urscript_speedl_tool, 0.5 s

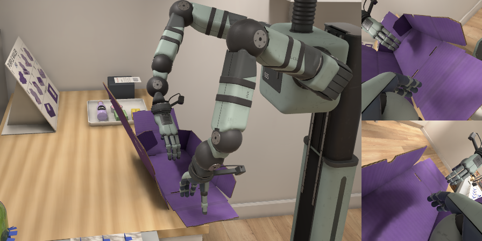R -13 667 1345, -2 100 6, 36 6 -93, 81, tips 13 -25 94, 18 104 95, 3 104 95, -11 105 93. L 67 678 1061, 3 100 -6, 35 -6 -93, 81, tips 12 11 103, 18 -90 104, 4 -90 105, -10 -90 102. Base. Camera 1530, 1 39 92, 100 -3 0

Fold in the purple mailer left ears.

speedl(in_tool([-0.001, -0.003, 0.106, 0.00, 0.00, 0.00]), a=5) # right
rq_move(0) # right
set_thumb([0.000, 0.000, 0.000]) # right
set_index([0.000, 0.000, 0.000]) # right
set_middle([0.000, 0.000, 0.000]) # right
set_ring([0.000, 0.000, 0.000]) # right
speedl(in_tool([-0.131, 0.020, 0.004, 0.00, 0.01, -0.01]), a=5) # left
rq_move(0) # left
set_thumb([0.000, 0.000, 0.000]) # left
set_index([0.000, 0.000, 0.000]) # left
set_middle([0.000, 0.000, 0.000]) # left
set_ring([0.000, 0.000, 0.000]) # left
set_base([0.000, 0.000, 0.000])
